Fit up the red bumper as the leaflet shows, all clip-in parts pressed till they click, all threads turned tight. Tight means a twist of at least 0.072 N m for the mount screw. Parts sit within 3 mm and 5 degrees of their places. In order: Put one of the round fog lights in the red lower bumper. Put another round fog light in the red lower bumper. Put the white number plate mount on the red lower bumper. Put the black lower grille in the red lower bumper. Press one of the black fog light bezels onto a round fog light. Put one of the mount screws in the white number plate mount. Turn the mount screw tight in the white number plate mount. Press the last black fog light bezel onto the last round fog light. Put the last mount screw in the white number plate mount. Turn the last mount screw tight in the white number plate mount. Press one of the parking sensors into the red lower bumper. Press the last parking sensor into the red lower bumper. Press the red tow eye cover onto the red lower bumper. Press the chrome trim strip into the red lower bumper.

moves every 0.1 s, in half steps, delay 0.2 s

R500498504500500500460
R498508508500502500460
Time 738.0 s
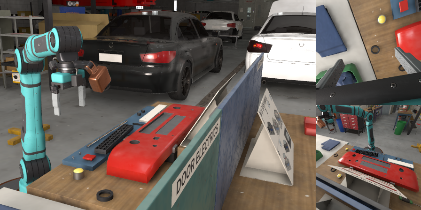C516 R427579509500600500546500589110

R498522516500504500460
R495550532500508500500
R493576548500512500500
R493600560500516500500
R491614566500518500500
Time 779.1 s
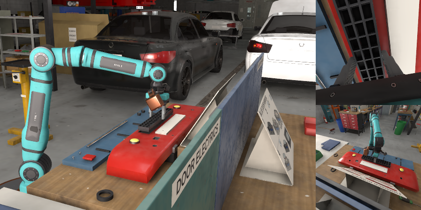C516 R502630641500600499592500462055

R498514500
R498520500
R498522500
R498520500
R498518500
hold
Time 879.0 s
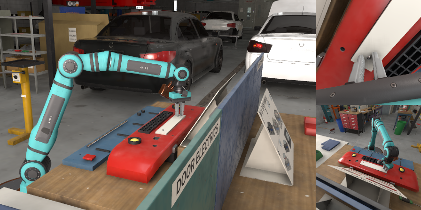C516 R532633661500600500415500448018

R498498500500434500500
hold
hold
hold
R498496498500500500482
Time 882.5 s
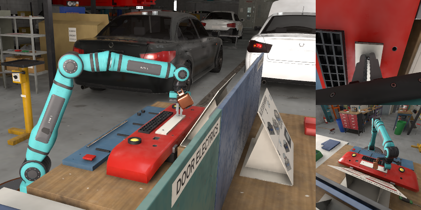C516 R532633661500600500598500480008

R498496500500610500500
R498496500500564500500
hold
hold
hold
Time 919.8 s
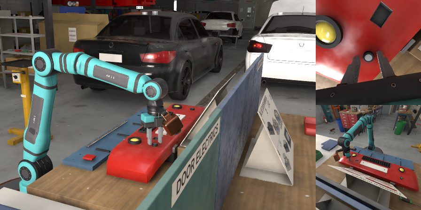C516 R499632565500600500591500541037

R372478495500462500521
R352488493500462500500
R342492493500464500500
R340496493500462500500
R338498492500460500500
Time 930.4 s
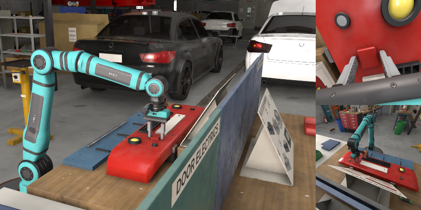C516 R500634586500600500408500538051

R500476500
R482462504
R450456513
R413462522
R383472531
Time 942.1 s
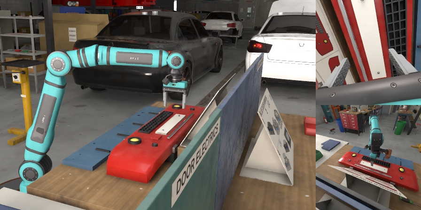C516 R521611633500600500408500538086

hold
hold
hold
hold
R496496500
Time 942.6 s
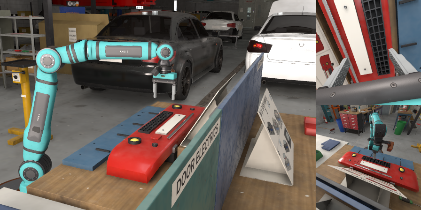C516 R510603638500600500408500538086

hold
R496496500
hold
hold
hold
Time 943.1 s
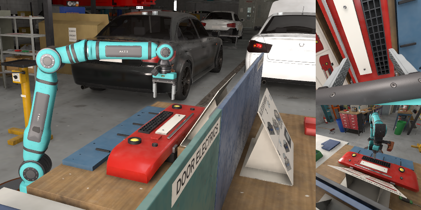C516 R510603638500600500408500538086

hold
hold
hold
hold
hold
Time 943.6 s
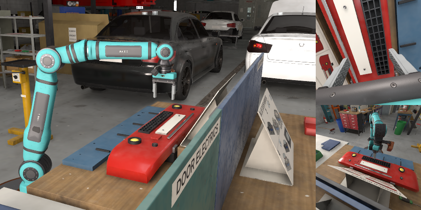C516 R510603638500600500408500538086

done
